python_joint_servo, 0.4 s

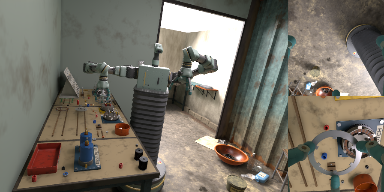R joints 89 72 -81 123 -126 119 110, 384 -357 159, 1 1 -100, 15 99 1, 80, tips 0 -48 146, 42 23 147, -43 23 146. L joints 123 37 -100 89 -108 125 -82, 495 215 343, 0 0 -100, 0 -100 0, 142, tips 0 82 147, 71 -41 147, -71 -41 147. Torso joints 392. Base. Camera 1654 51 550, -97 -7 -24, -10 99 13
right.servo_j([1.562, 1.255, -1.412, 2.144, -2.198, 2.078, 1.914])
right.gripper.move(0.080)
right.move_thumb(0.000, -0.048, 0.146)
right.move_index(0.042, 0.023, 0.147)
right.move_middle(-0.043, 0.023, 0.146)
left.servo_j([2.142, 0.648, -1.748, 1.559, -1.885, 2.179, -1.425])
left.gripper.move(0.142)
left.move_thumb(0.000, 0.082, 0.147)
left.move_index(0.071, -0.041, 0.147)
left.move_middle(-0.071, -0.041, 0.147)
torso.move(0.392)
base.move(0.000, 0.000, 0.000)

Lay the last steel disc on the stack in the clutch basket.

right.servo_j([1.514, 1.085, -1.418, 2.257, -2.200, 2.029, 2.155])
right.gripper.move(0.065)
right.move_thumb(0.000, -0.036, 0.145)
right.move_index(0.021, 0.012, 0.142)
right.move_middle(-0.021, 0.012, 0.141)
left.servo_j([2.144, 0.649, -1.747, 1.560, -1.885, 2.180, -1.424])
